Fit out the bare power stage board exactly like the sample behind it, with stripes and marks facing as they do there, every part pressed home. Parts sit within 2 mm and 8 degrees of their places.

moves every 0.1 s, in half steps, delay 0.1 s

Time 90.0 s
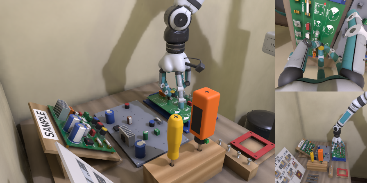C527 R532587421499600500404500527011t500487645i593470643m508511645r492511646l406470643e595447430

R600500510500582498500l503501501
R564500505500554500500
R532504504500528500500t500521486l501500500
R514510502
R504512503
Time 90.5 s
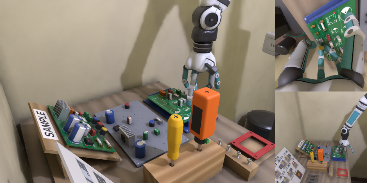C527 R551588422499600500432499573011t500487645i589471645m508511645r492511646l411471645e606440431

R500508502
hold
hold
hold
R504502501497500504500
R504504501497500508500
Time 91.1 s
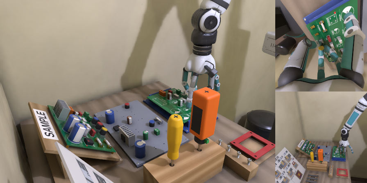C527 R550590422500600500432500573011t500487645i589471645m508511645r492511646l411471645e605441430

hold
R502500502499500504500
R500502502
R502504500
R502508500
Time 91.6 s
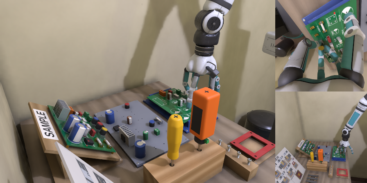C527 R551591422495600499432498573011t500487645i589471645m508511645r492511646l411471645e605441431

R502512502
R502516502
R502516502
R502516500
R502522500m487485487r514485487
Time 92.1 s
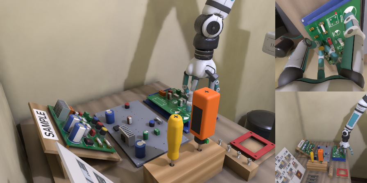C527 R551594422495600499432498573011t500487645i589471645m508511645r492511645l411471645e602442430

Rt500521485m488484487r512483487
R502518502
hold
hold
R502508500t500516490m491489492r509487492
R502502500t500506497m497496497r503496497
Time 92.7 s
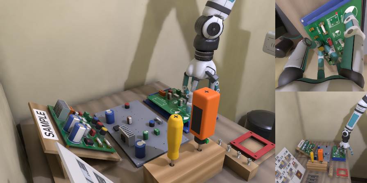C527 R551595422495600499432497573010t500487644i589471645m509510644r492511645l411471645e602443430

R502502502t500499500m500499500r500500499
R502498502m500500499r500500499
R502484502t500499500
R500466500t500501500
R488452488500502500500t500499500i502499499m500501500r499501500l498499499
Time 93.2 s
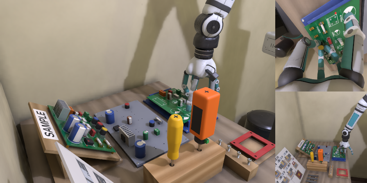C527 R551592422495600499432498573015t500484646i589471645m510512645r490512645l411471645e603442430

R472452473500504498500t500498499i503499499m501502500r499502500l497499499
R444470449500506498500t500496500i513496493m502504501r498504501l489496494
R419488429500508498500t500496501i516495490m502504502r498503501l487496492
R404498414501510496500i514495490r498503502l487496492
R395500406498512498500t500498501i510497492r499502501l489497492
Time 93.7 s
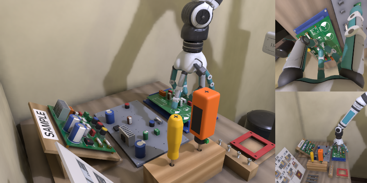C527 R536584409497600500436498577022t500481646i603467638m511515646r489515646l400467639e603442426

R393500404498512498500i506498494m501501501l492497494
R397500406500512498500i505498495l493498494
R410512415500510500500
R425526430498508500500m500501500l496499497
R451534457498506500500i502500499
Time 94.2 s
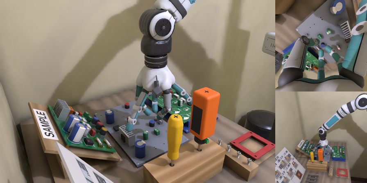C527 R509586383500600501444499583025t500480646i611464630m512516647r488517646l389464630e586460413

R475534481i501500499
R492524497
R500512502
hold
hold
